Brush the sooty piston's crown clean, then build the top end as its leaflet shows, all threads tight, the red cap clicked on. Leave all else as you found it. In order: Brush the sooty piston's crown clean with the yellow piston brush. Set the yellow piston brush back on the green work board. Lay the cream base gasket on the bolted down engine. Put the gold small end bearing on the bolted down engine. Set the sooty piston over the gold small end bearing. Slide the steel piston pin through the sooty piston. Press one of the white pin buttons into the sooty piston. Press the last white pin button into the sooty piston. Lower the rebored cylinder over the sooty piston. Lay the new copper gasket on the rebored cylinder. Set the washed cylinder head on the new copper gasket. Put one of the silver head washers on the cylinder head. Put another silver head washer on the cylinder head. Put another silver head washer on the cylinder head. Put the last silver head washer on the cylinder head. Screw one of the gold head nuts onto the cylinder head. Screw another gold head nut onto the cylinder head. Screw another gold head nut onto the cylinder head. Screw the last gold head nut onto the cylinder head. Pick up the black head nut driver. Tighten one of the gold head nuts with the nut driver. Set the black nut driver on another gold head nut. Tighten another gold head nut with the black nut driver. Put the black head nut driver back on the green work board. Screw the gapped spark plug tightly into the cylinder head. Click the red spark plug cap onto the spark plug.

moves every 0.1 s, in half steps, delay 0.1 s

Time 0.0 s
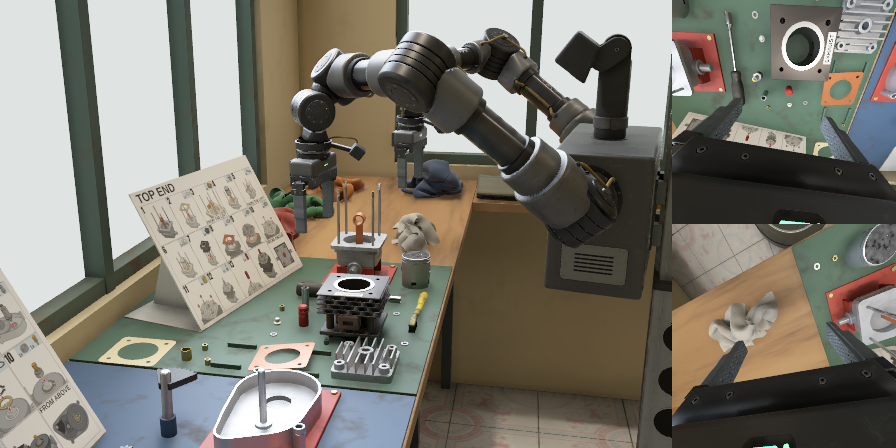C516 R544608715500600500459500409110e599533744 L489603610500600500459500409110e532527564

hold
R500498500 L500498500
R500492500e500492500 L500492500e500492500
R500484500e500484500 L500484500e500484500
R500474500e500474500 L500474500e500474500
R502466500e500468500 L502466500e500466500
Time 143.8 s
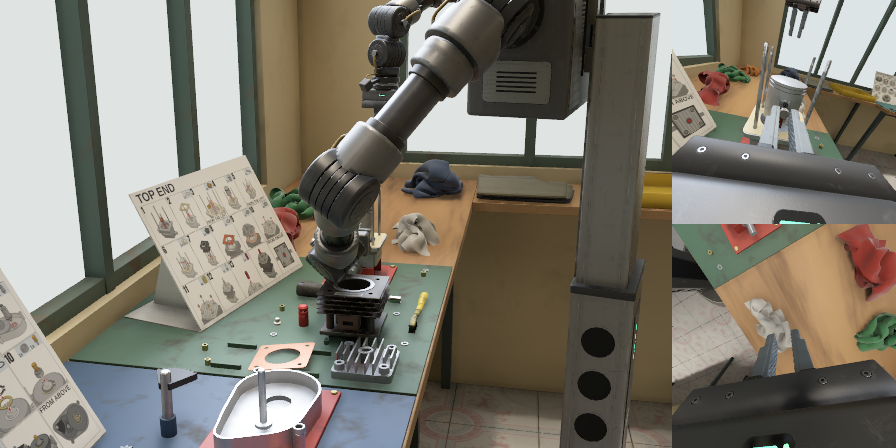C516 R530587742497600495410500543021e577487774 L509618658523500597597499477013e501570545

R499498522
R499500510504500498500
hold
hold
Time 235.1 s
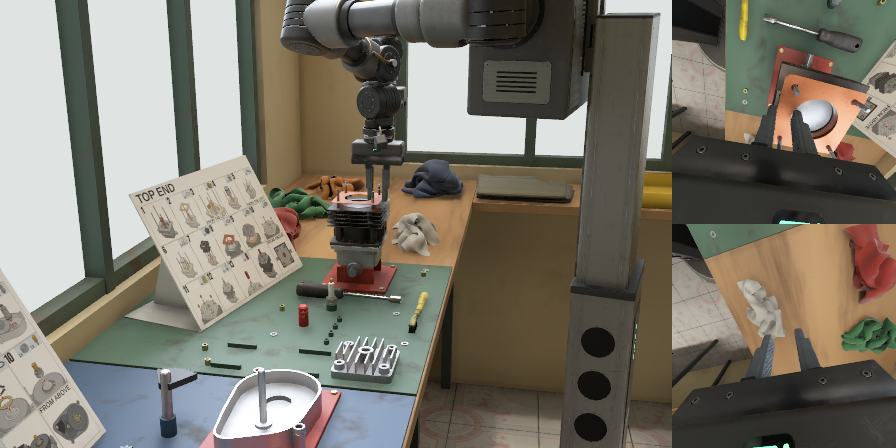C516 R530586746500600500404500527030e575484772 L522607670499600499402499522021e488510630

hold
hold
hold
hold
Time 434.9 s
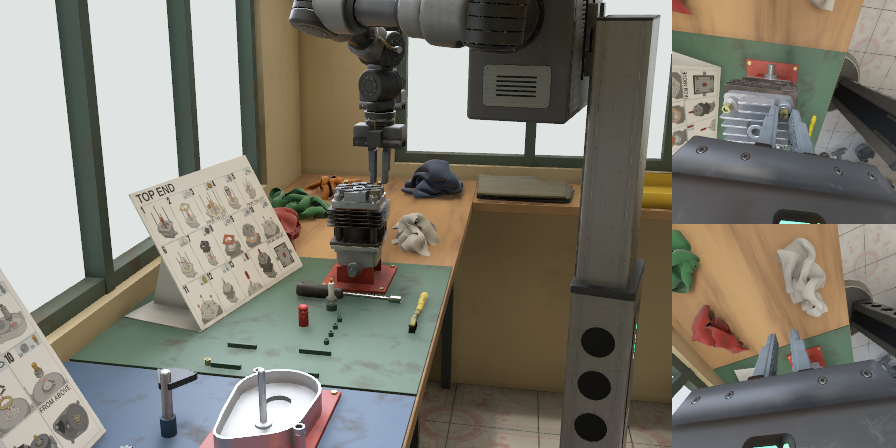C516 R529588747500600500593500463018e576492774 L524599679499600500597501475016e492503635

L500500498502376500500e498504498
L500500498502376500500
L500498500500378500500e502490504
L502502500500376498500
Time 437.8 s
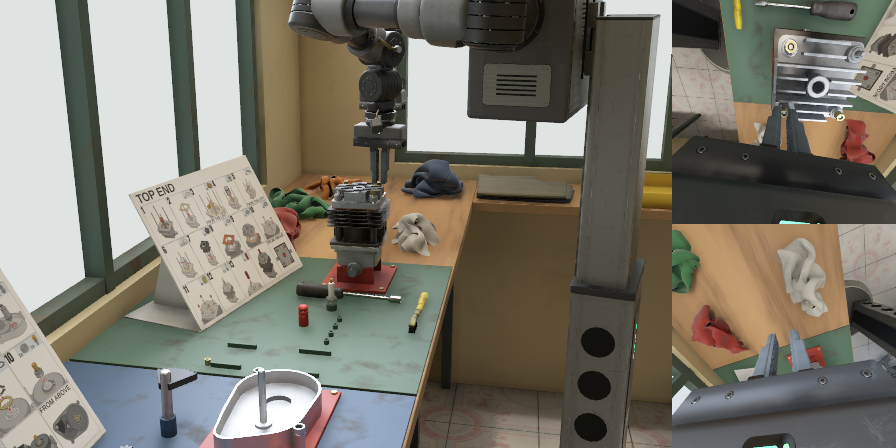C516 R529588747500600500593500463018e576493774 L524599679499600500411499546009e492503635

L498500500500626502500
L498500500500624502500
L498500500500622502500e513466510
L496500500498624500500
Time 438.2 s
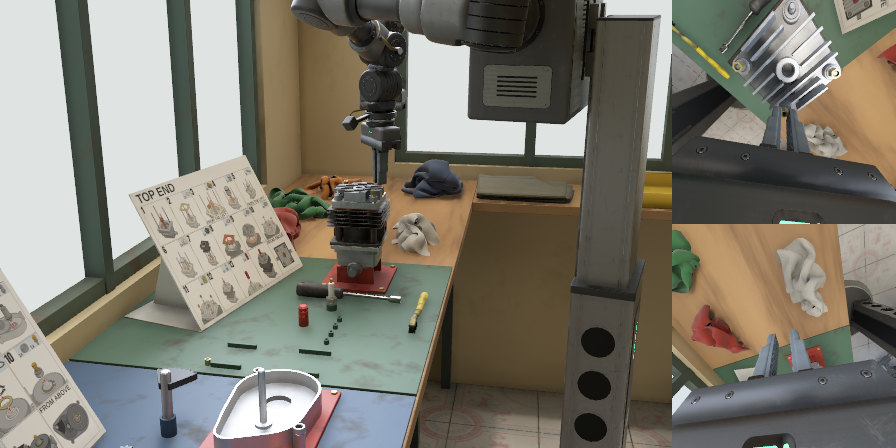C516 R529588746500600500593500463018e577493774 L524599679499600500481500598009e494496637

L496500502500626502500e507482505
L496500502500626502500
L498500502500624502500e502502502
L498500504500622500500
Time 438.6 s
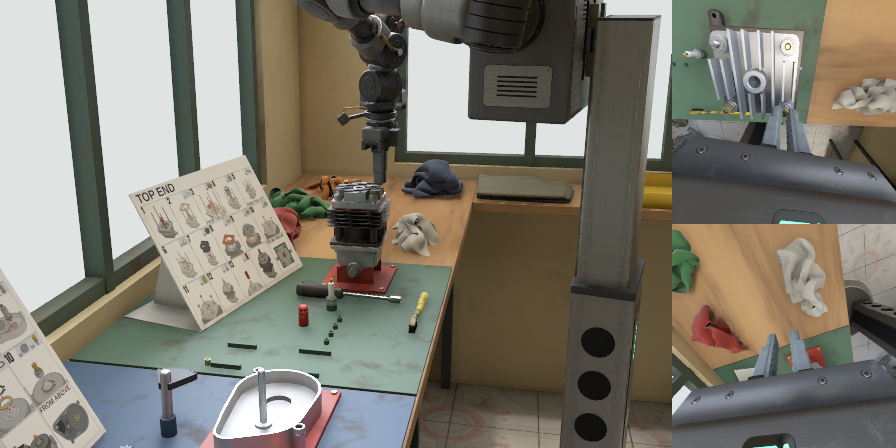C516 R529588746500600500593500463018e577493774 L524599679499600500550500587009e495494638

L498500504500624500500e496508498
L498500504500624500500
L498500504500626502500e496508498
L500500504500624502500
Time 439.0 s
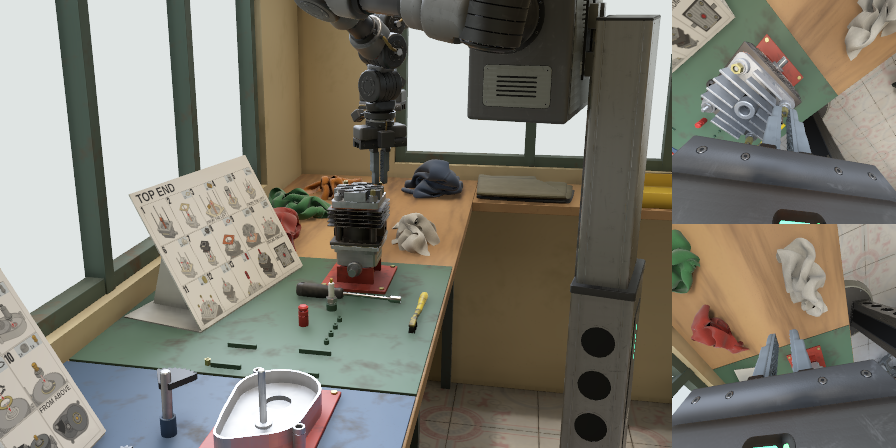C516 R529588746500600500593500463018e576493774 L524599678500600500597500524009e495494638

L500500504500624500500e496504498
L500500504500624500500e500498500
L500500504500624500500e496506498
L502500504500624500500e500500500
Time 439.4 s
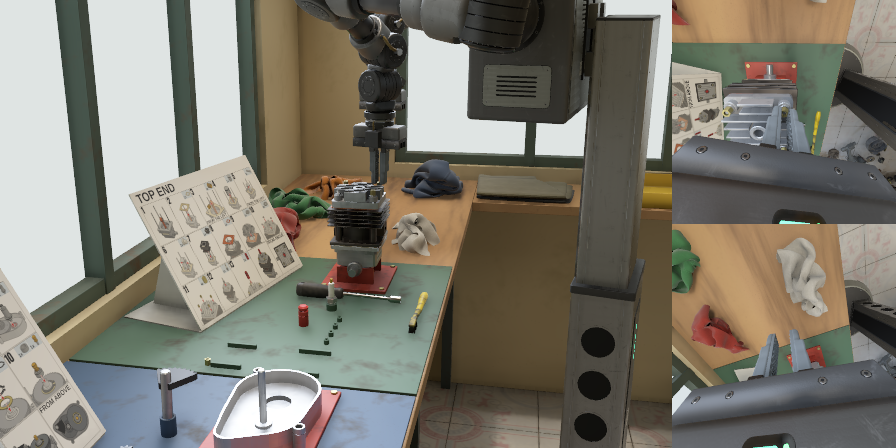C516 R529588746500600500593500463018e577493774 L523599678499600499585500447009e495494638

L500500500500472500500e500500500
hold
hold
hold
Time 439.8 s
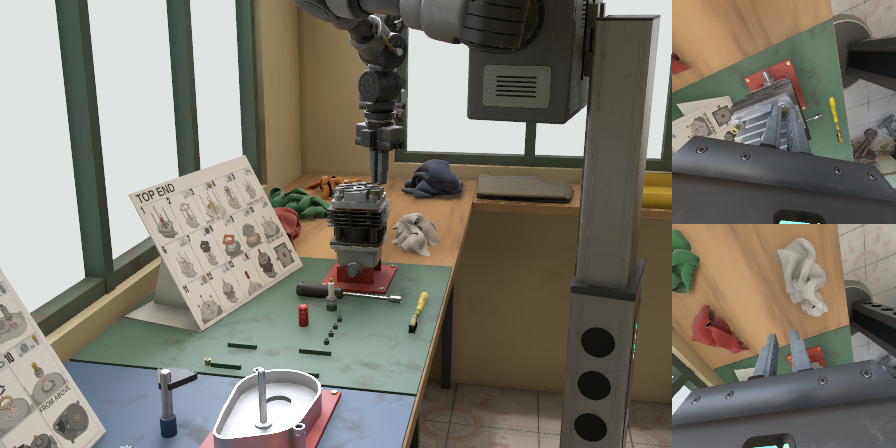C516 R529588746500600500593500463018e577493774 L523599679499600499574500433009e496494638

hold
L500500500500500500509
hold
hold
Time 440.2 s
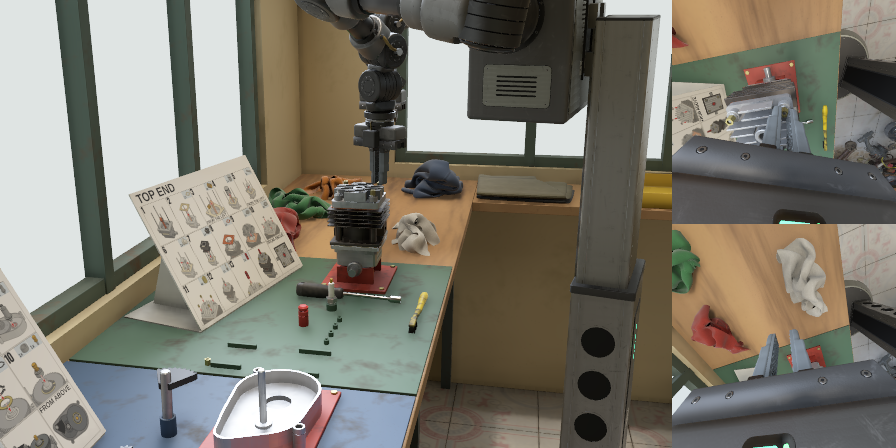C516 R529588746500600500593500463018e577493774 L524599679499600499580500441009e496494638

hold
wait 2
L500490500
L498480496500500500503
L484476478502492500500
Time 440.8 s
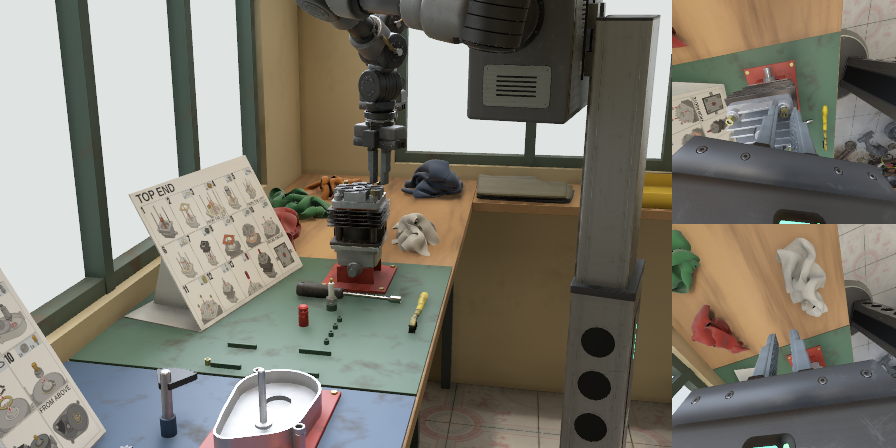C516 R529588746500600500593500463018e577493774 L524599679499600499580500441018e496494638

L469482454504484502500
L448492425505474505500
L436502408507468505500
L428510397507462505500
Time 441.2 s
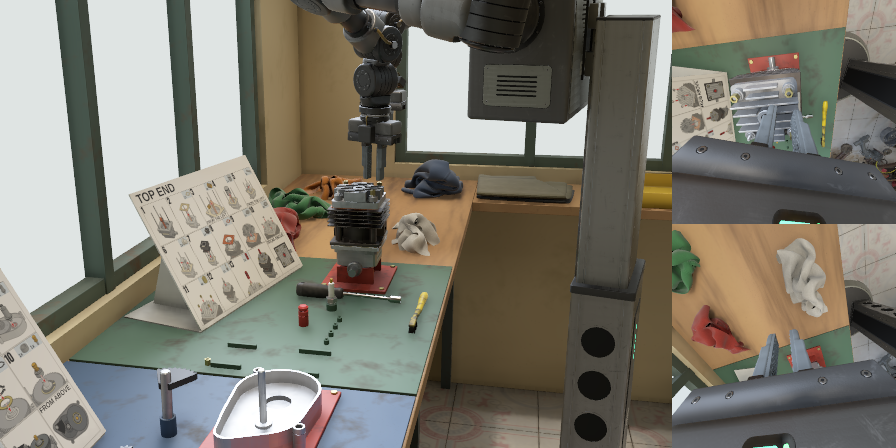C516 R529588747500600500593500463018e577493774 L517596669497600502587503450021e487490627

L428516395507460505500e437506398
L429522397507460505500e445512399
L429530399508462503500e450520393
L431538401508464503500
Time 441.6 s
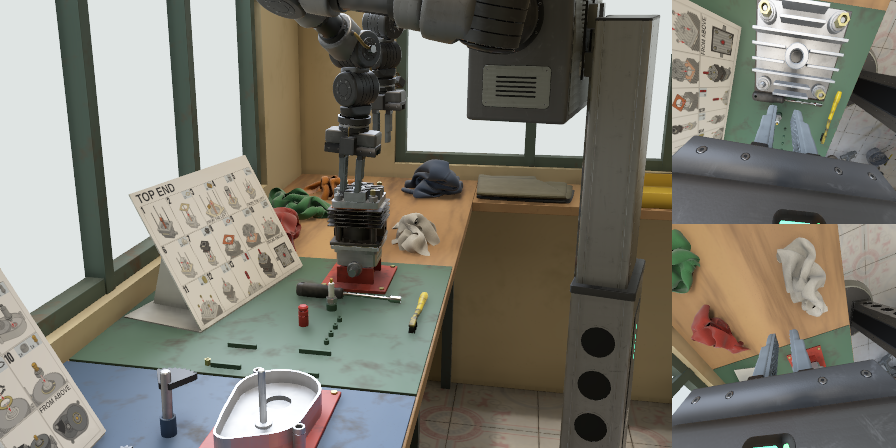C516 R529588746500600500593500463018e577493774 L505598652493600505595508471021e478492612

L431544401510464503500e457552372
L431548401510464503500e464562361
L431548401510464503500e474574346
L431546401510464503500e490570344
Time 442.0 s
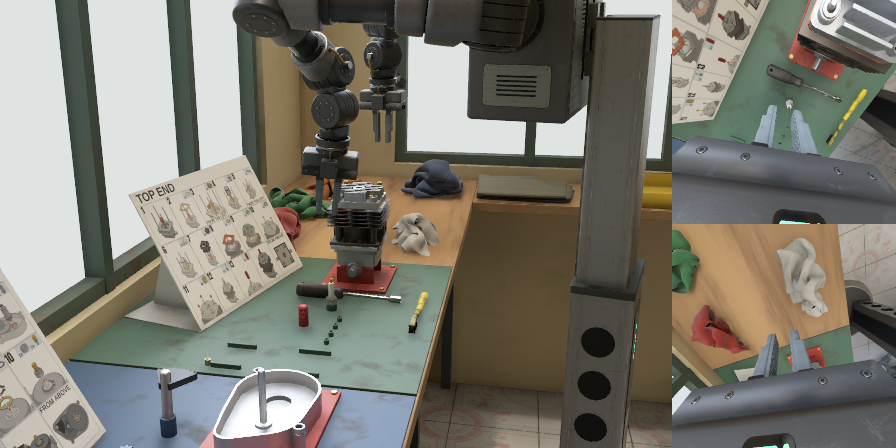C516 R529588747500600500593500463018e577493774 L491607632490599510599511498021e469503581

L433546402510464503500
L433548402510464503500
L433546404510464503500
L433546406512464501500e534540367
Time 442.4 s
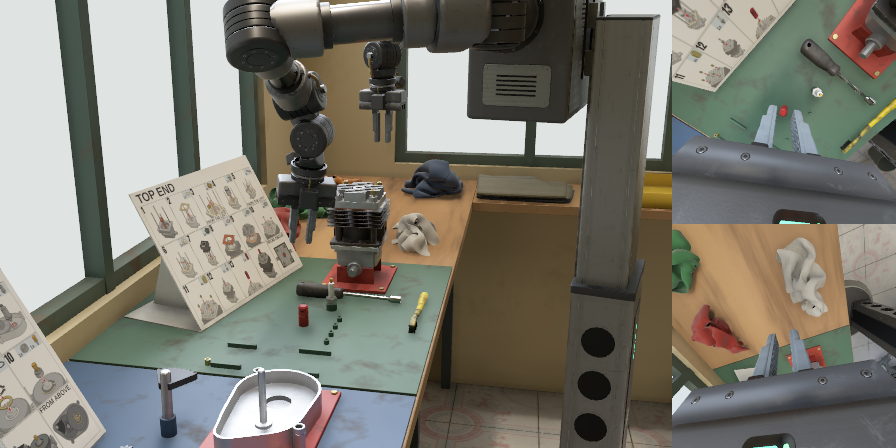C516 R529588746500600500593500463018e576493774 L480615615486598513597511519021e469511560

L431546403512464501500e544546364
L431546401514466500500e550540379
L431544401514466500500e548526399
L433544404514466500500e544516417
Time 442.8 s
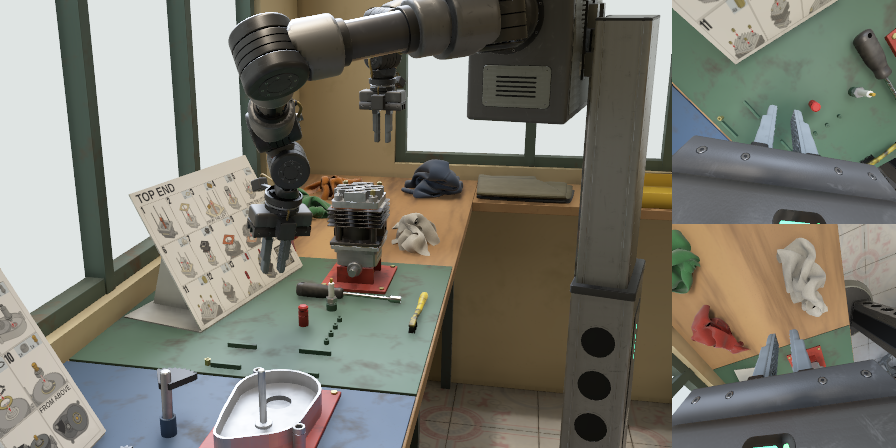C516 R529588746500600500593500463018e577493774 L467624597482597516590510542021e477519536

L433546404514464502500e540518434
L433546406514464502500
L435544406512466501500
L443538417512470499500
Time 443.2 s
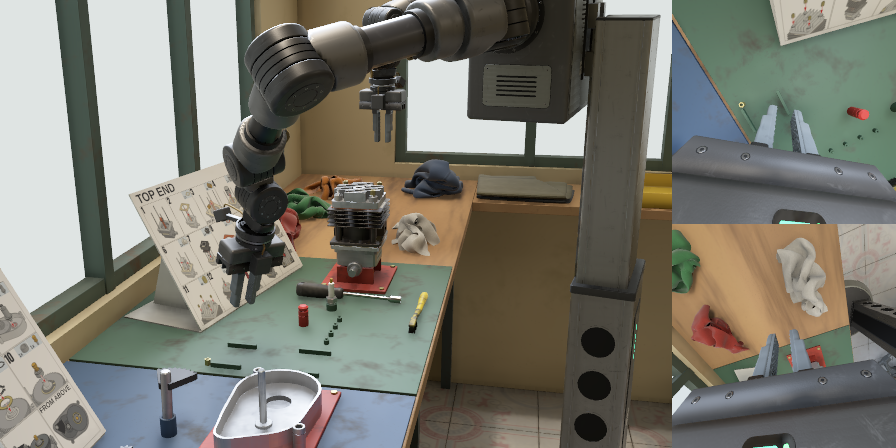C516 R529588746500600500593500463018e577493774 L454633579478595520578505562021e484522522

L454532432510476501500
L467522454506482501500
L477514471504488500500
L489504489
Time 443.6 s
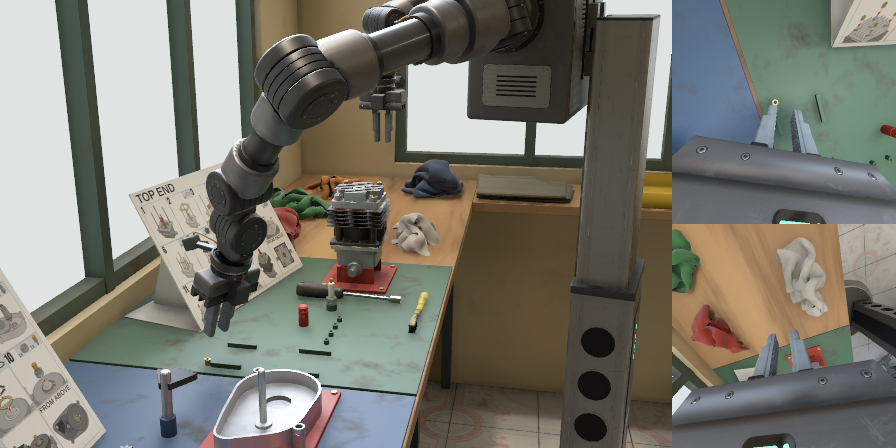C516 R529588746500600500593500463018e576493774 L444639565474594522566500575021e488526518

hold
hold
hold
L500508500
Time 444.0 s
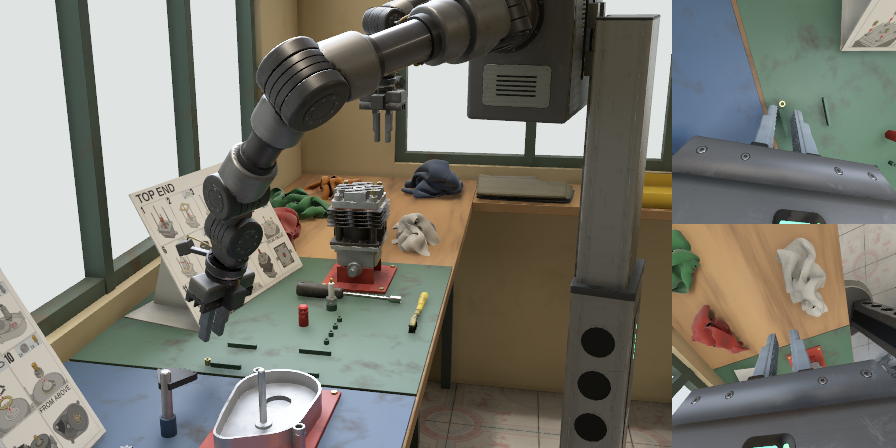C516 R529588746500600500593500463018e576493774 L443640564474594522565500576021e488526518

L496516502
L493532505500498500500
L489542509500496502500
L489548509
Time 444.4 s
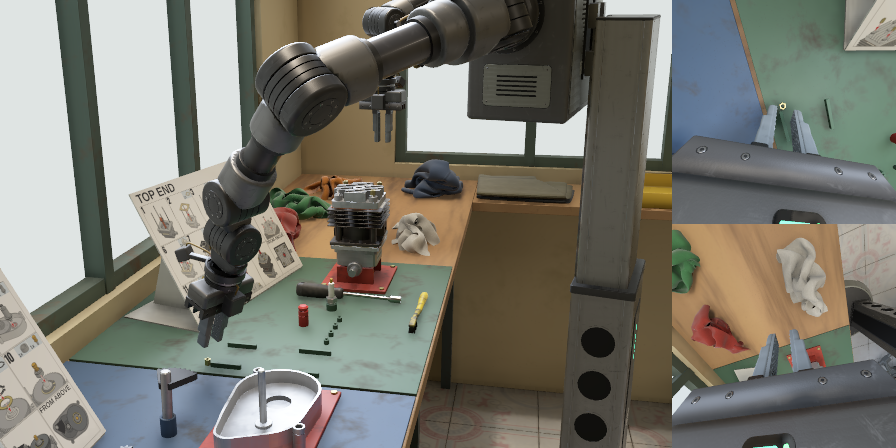C516 R529588746500600500593500463018e576493774 L442644564474594522564500577021e488528520

L489544509
L491534507500498500500
L493522505
L498512504
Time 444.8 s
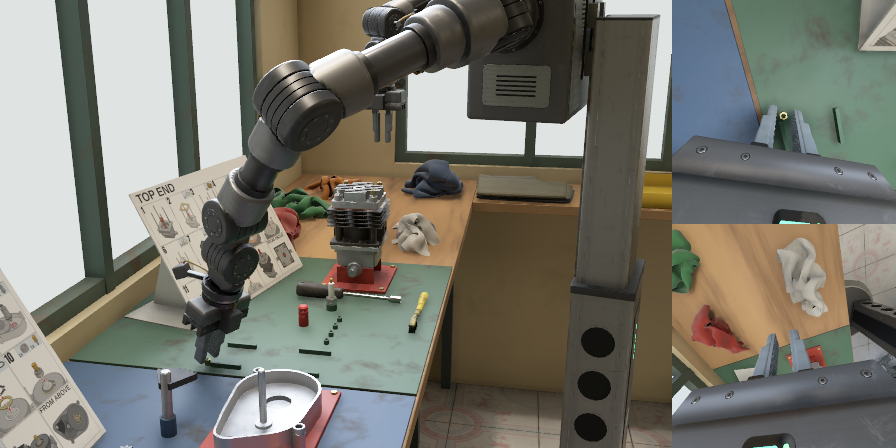C516 R529588746500600500593500463018e576493774 L440652566473594522563500578021e486535525

hold
hold
L500500500500500500488
hold
hold
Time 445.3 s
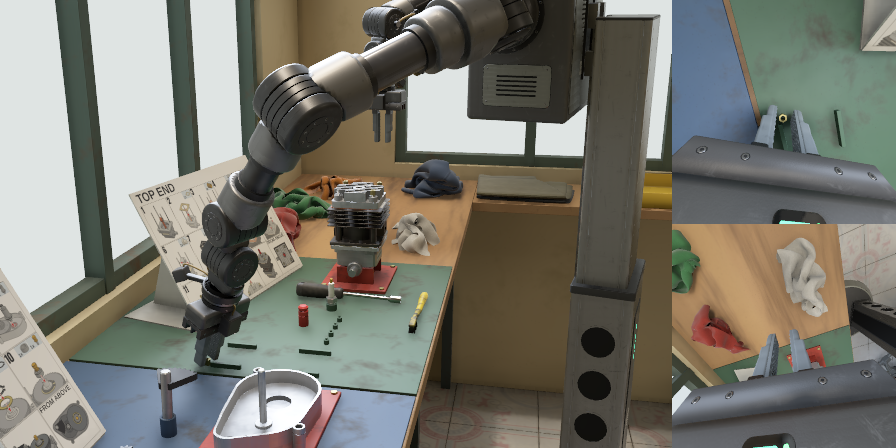C516 R529588746500600500593500463018e576493774 L440652566473594522563500578021e486536526

hold
L500498500500500500497
hold
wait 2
L500490500
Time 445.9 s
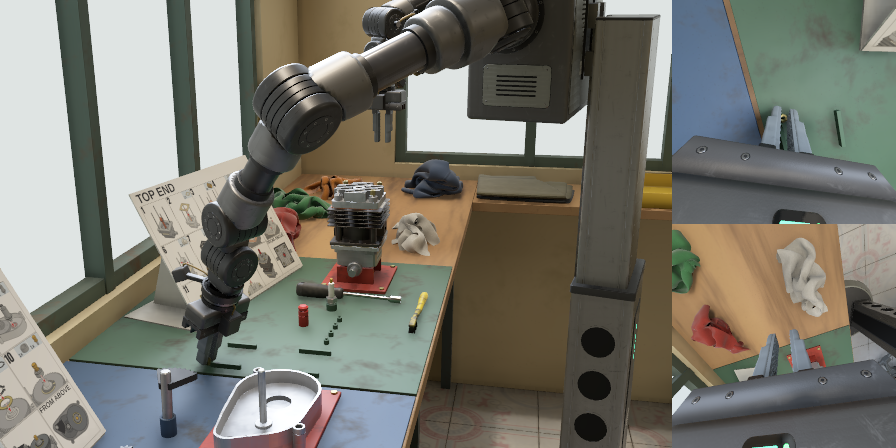C516 R529588746500600500593500463018e576493774 L440652566473594522563500578010e486536526

L502480502500502500500
L511466511500510500500
L525458527498522500500e495464487
L550454554498540500500e491462493
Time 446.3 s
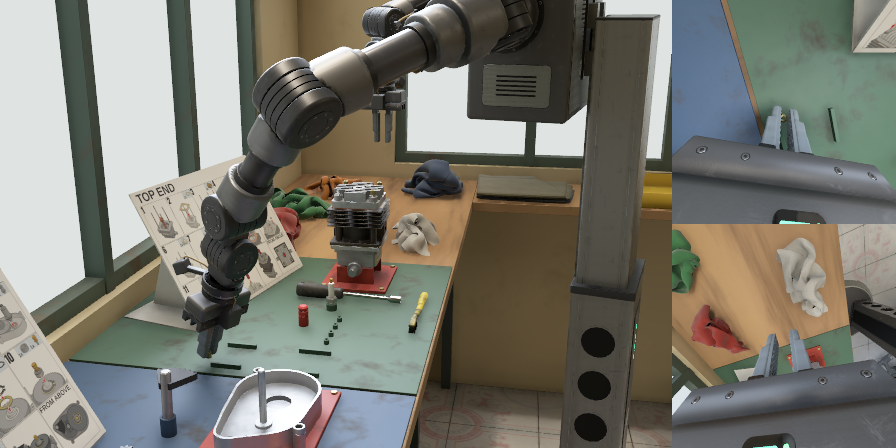C516 R529588746500600500593500463018e576493774 L441648567474594523566500576010e486534525

L568458576500556500500e488466503
L577462585500562500500
L571470581500560498500
L551498564500544498500
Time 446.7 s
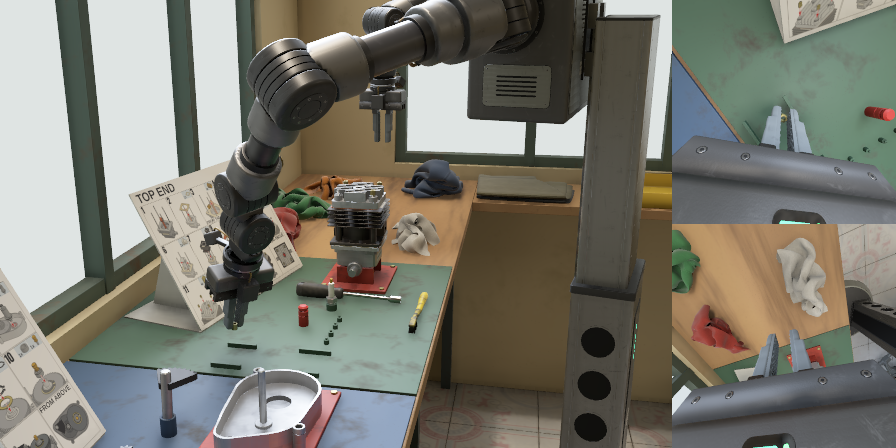C516 R529588746500600500593500463018e577493774 L453640581482594529587501549010e484527524

L526528549500526498500
L506552533500510500500
L497556526500504500500
L494546515
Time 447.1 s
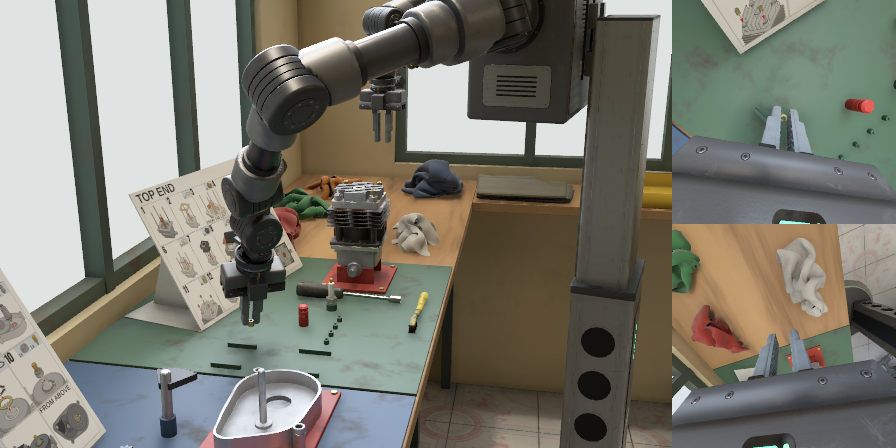C516 R529588746500600500593500463018e577493774 L458646590488594532594500534010e481530531

L497530510
L500520504
L500516500
hold
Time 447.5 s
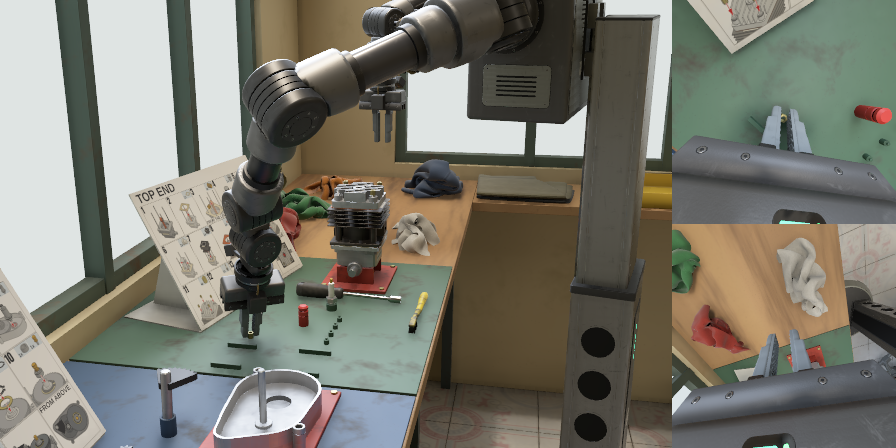C516 R529588746500600500593500463018e576493774 L457652591488594532594500534010e481535535

hold
hold
hold
L500500500500500500511
hold
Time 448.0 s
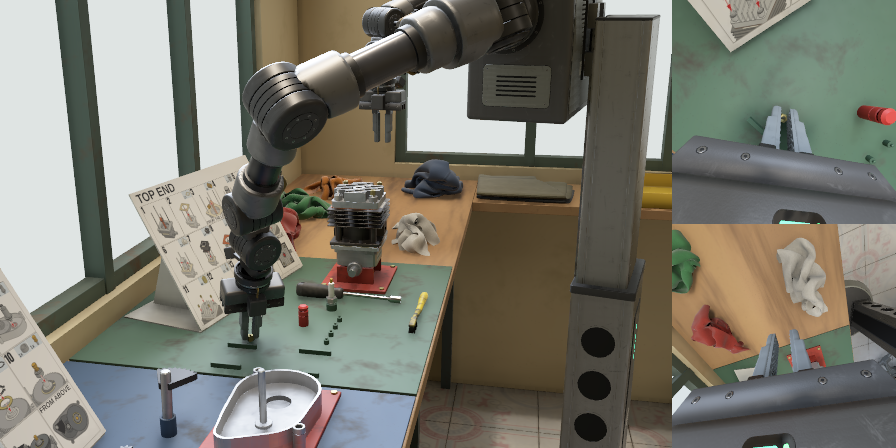C516 R529588746500600500593500463018e577493774 L457652591488594532594500534010e481536536

hold
hold
hold
hold
L502490498
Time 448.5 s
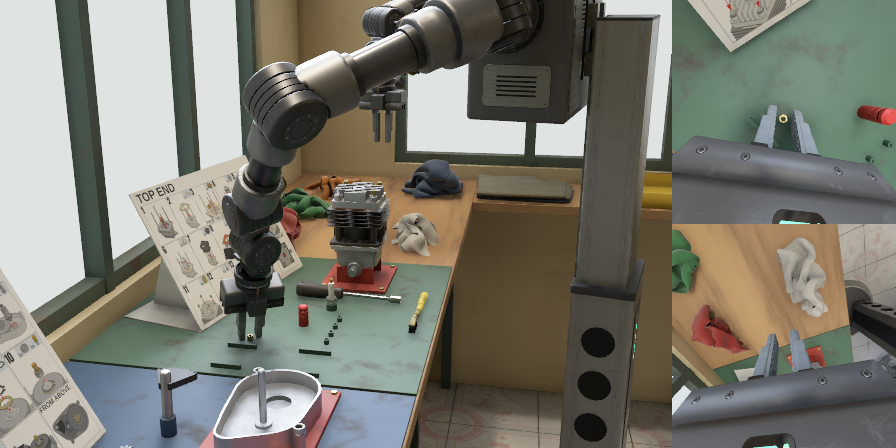C516 R529588746500600500593500463018e577493774 L457653591488594532594500534021e481536536

L503480494
L506460487
L508448481500498500500
L508442481500486496500e514468453
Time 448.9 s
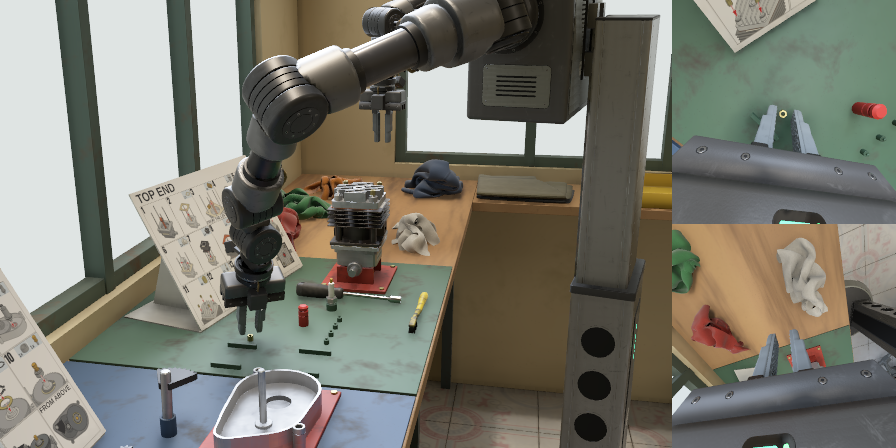C516 R529588746500600500593500463018e576493774 L458646589488594532594500534021e482531531

L506450485501472492500e515476459
L501468490500450484500
L498486498498434480500
L498498504497422475500
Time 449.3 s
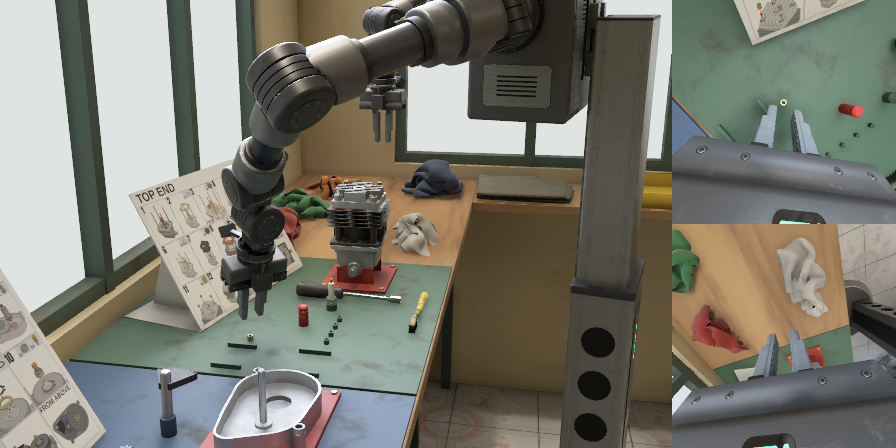C516 R529588746500600500593500463018e577493774 L459639587488595528581493559021e483529526

L499500506497420475500
L498500504497418475500
L500500502499418478500
L500498502498418480500
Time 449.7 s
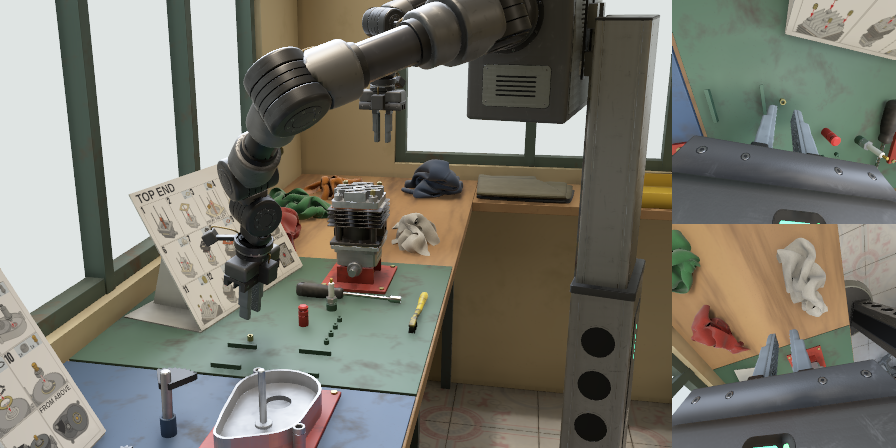C516 R529588747500600500593500463018e577493774 L458639588490597522544485588021e483530529

L500498502496416479500e491506521
L500500504496416481500
L499500506496416483500
L500500504496416485500
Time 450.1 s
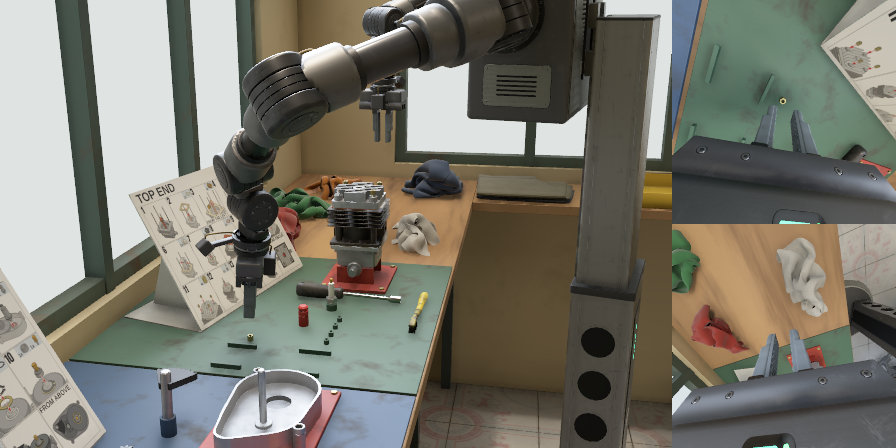C516 R529588746500600500593500463018e576493774 L458639588492599514483485597021e481533533

L498498504493416487500
L498498504493414489500
L500498504493416489500e491508527
L500500502493418489500
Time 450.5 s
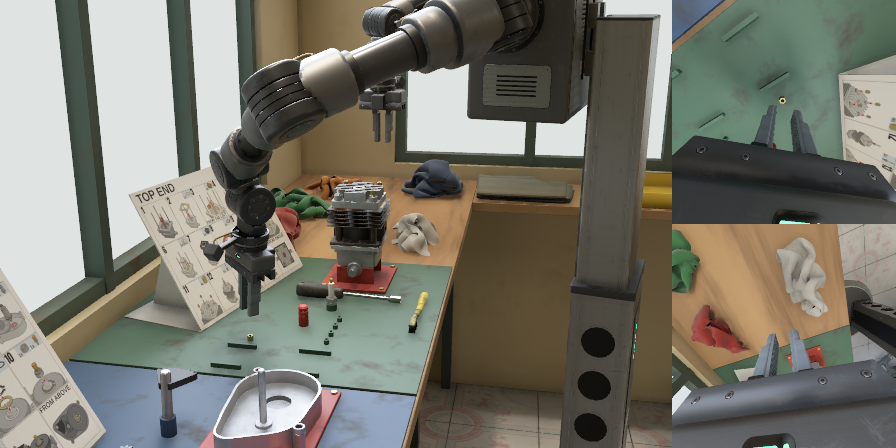C516 R529588746500600500593500463018e576493774 L458639589494600507439490579021e480535536

L500498504493422491500
L502498504493432491500
L502498504495446493500
L500500500496462496500
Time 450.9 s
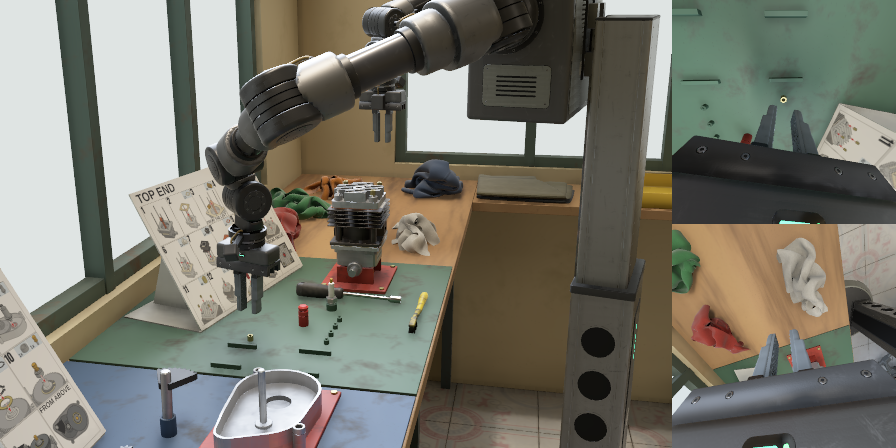C516 R529588746500600500593500463018e577493774 L458639590498600501409498542021e479536541

L500500500498476498500
L500500500500488498500
L500500502500496500500
L500500500
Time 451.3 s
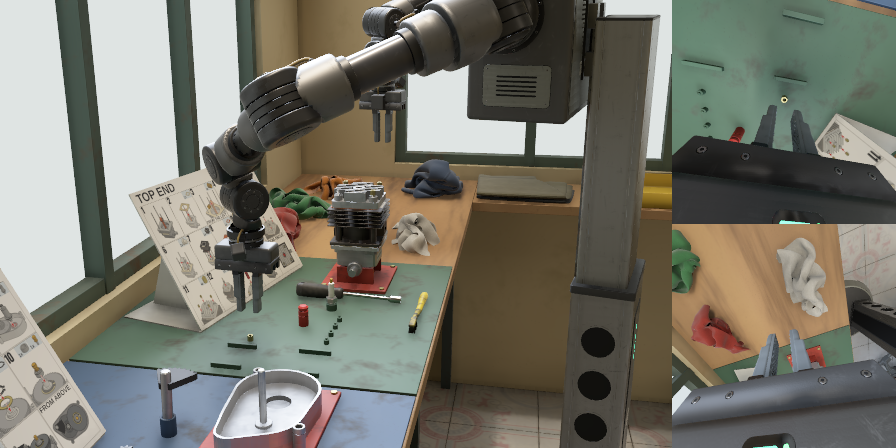C516 R529588746500600500593500463018e577493774 L458639590500600500404500528021e479537542

hold
hold
L500506500500504500500
L500516500500506500500
L500534500500512500500
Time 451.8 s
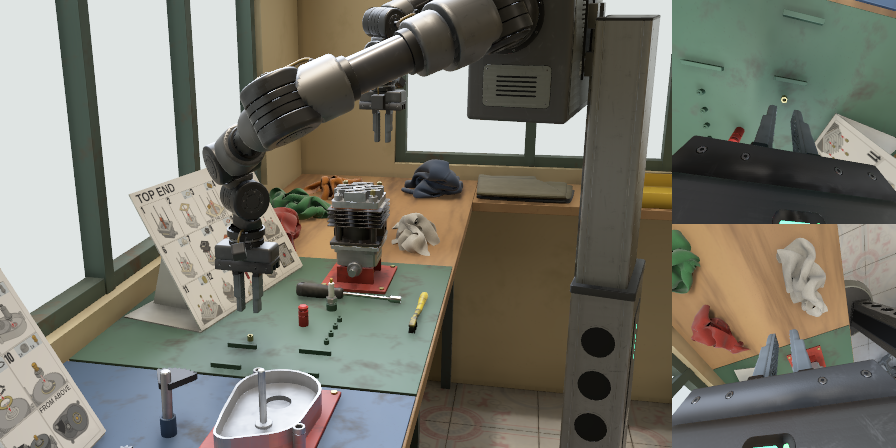C516 R529588746500600500593500463018e577493774 L458639590500600500404500529021e479538543

L500548500500516500500
L500552500500516500500
L500548502500514500500
L500536500
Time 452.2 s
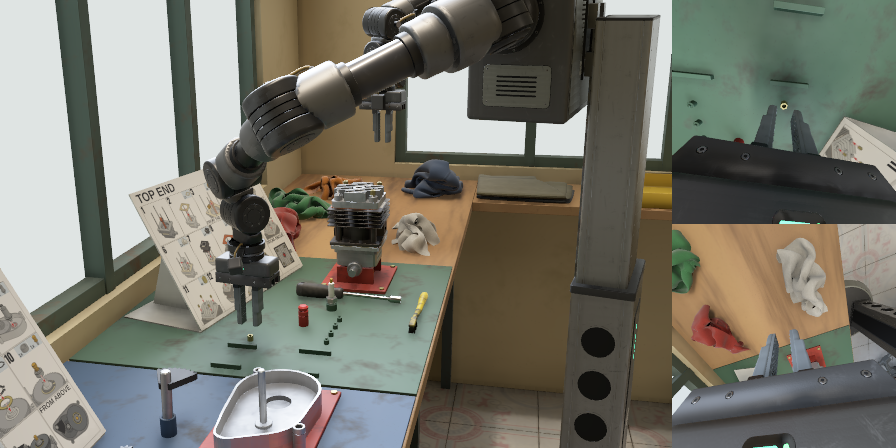C516 R529588746500600500593500463018e577493774 L458647590500600500407500536021e480542545

L500524500
L502512500
L502506500
hold
